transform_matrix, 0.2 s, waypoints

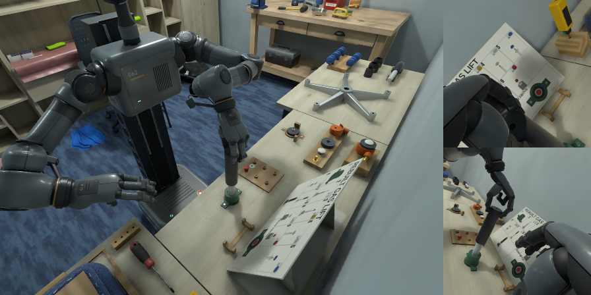R 507 -319 1041, 5 42 -91, 58 73 37, 96, tips 17 -13 122, 29 106 123, 6 107 125, -18 107 121. L 580 -24 1026, 0 1 -100, -96 28 1, 35, tips 17 -20 124, 26 -71 125, 6 -71 125, -14 -42 57. Base. Camera 925 -381 1525, -53 49 -69, 70 71 -4
right matrix: -0.817 0.575 0.046 0.507 0.539 0.732 0.417 -0.319 0.206 0.365 -0.908 1.041; gripper: 0.096; thumb: 0.017 -0.013 0.122; index: 0.029 0.106 0.123; middle: 0.006 0.107 0.125; ring: -0.018 0.107 0.121
left matrix: -0.277 -0.961 -0.005 0.580 -0.961 0.277 0.008 -0.024 -0.006 0.007 -1.000 1.026; gripper: 0.035; thumb: 0.017 -0.020 0.124; index: 0.026 -0.071 0.125; middle: 0.006 -0.071 0.125; ring: -0.014 -0.042 0.057
base: 0.000 0.000 0.000

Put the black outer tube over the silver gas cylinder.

left matrix: -0.277 -0.961 -0.005 0.578 -0.961 0.277 0.008 -0.025 -0.006 0.007 -1.000 1.022; gripper: 0.020; thumb: 0.019 -0.046 0.116; index: 0.025 -0.057 0.121; middle: 0.006 -0.058 0.120; ring: -0.013 -0.042 0.058
